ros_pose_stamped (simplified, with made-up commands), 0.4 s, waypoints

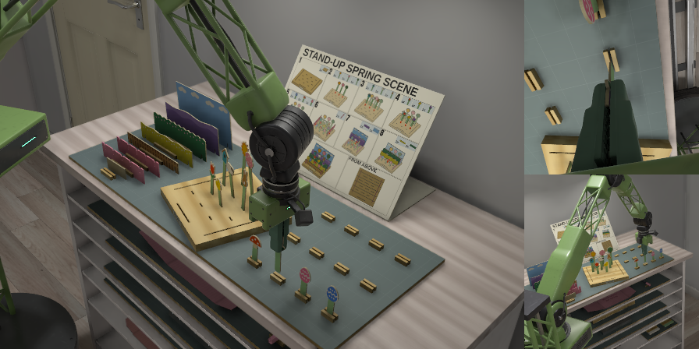R 901 -71 82, 0 0 -100, -46 -89 0, 2. Base. Camera 1149 -917 806, -27 80 -53, 95 32 1
pose: {position: {x: 0.9010, y: -0.0707, z: 0.0820}, orientation: {x: 0.971, y: -0.237, z: 0.001, w: 0.001}}
gripper: {position: 0.0021}
base: {forward: 0.0000, left: 0.0000, turn_left: 0.000}

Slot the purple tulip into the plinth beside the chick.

pose: {position: {x: 0.8659, y: -0.0411, z: 0.1462}, orientation: {x: 0.970, y: -0.244, z: 0.001, w: -0.002}}
gripper: {position: 0.0000}
base: {forward: 0.0000, left: 0.0001, turn_left: 0.000}
